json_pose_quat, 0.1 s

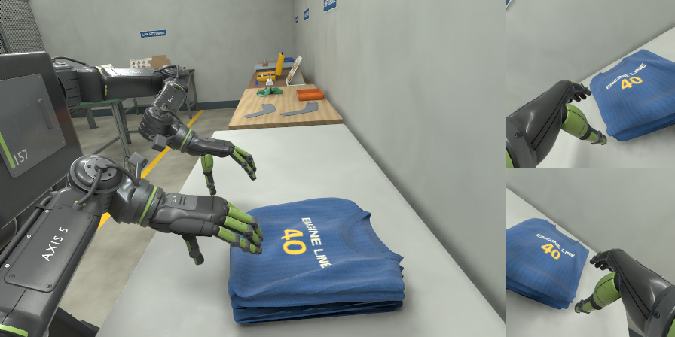R 420 -123 185, 31 8 -95, 95 -3 31, 89, tips 15 -5 124, 21 99 125, 4 98 125, -13 99 122, -28 99 105. L 430 124 181, 30 -6 -95, -96 -3 -29, 90, tips 15 6 125, 22 -99 126, 4 -98 126, -13 -99 121, -28 -99 105. Base. Camera 463 -515 503, 3 91 -41, 99 -7 -8
{"right": {"position": [0.420, -0.123, 0.185], "rotation": [0.081, 0.703, 0.693, 0.141], "gripper": 0.089, "thumb": [0.015, -0.005, 0.124], "index": [0.021, 0.099, 0.125], "middle": [0.004, 0.098, 0.125], "ring": [-0.013, 0.099, 0.122], "little": [-0.028, 0.099, 0.105]}, "left": {"position": [0.430, 0.124, 0.181], "rotation": [0.082, -0.708, 0.690, -0.129], "gripper": 0.090, "thumb": [0.015, 0.006, 0.125], "index": [0.022, -0.099, 0.126], "middle": [0.004, -0.098, 0.126], "ring": [-0.013, -0.099, 0.121], "little": [-0.028, -0.099, 0.105]}, "base": [0.000, 0.000, 0.000]}

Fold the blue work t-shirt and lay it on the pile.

{"right": {"position": [0.429, -0.125, 0.200], "rotation": [0.066, 0.704, 0.697, 0.122], "gripper": 0.093, "thumb": [0.015, -0.007, 0.124], "index": [0.021, 0.100, 0.125], "middle": [0.004, 0.101, 0.125], "ring": [-0.012, 0.101, 0.122], "little": [-0.028, 0.100, 0.105]}, "left": {"position": [0.439, 0.127, 0.196], "rotation": [0.067, -0.711, 0.691, -0.114], "gripper": 0.093, "thumb": [0.015, 0.007, 0.125], "index": [0.022, -0.100, 0.126], "middle": [0.004, -0.101, 0.126], "ring": [-0.013, -0.101, 0.121], "little": [-0.028, -0.101, 0.104]}}
